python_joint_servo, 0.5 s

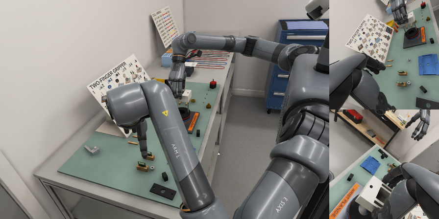R joints 68 59 -49 99 115 -79 -46, 549 -92 183, -2 -1 -100, -15 99 0, 53, tips 17 12 124, 27 81 125, 6 82 125, -16 81 121. L joints 19 62 19 122 91 -98 -7, 483 318 253, 0 -1 -100, -70 72 0, 96, tips 17 11 122, 29 -103 125, 6 -105 124, -18 -105 121. Torso joints 628. Base. Camera 166 668 660, 45 -70 -55, -87 -48 -9
right.servo_j([1.191, 1.025, -0.851, 1.723, 2.009, -1.382, -0.794])
right.gripper.move(0.053)
right.move_thumb(0.017, 0.012, 0.124)
right.move_index(0.027, 0.081, 0.125)
right.move_middle(0.006, 0.082, 0.125)
right.move_ring(-0.016, 0.081, 0.121)
left.servo_j([0.328, 1.077, 0.325, 2.136, 1.584, -1.715, -0.121])
left.gripper.move(0.096)
left.move_thumb(0.017, 0.011, 0.122)
left.move_index(0.029, -0.103, 0.125)
left.move_middle(0.006, -0.105, 0.124)
left.move_ring(-0.018, -0.105, 0.121)
torso.move(0.628)
base.move(0.000, 0.000, 0.000)

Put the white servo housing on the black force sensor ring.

right.servo_j([1.179, 1.020, -0.856, 1.721, 1.999, -1.373, -0.803])
right.gripper.move(0.038)
right.move_thumb(0.018, 0.033, 0.121)
right.move_index(0.026, 0.069, 0.124)
right.move_middle(0.006, 0.076, 0.124)
right.move_ring(-0.015, 0.078, 0.121)
left.move_index(0.029, -0.104, 0.124)
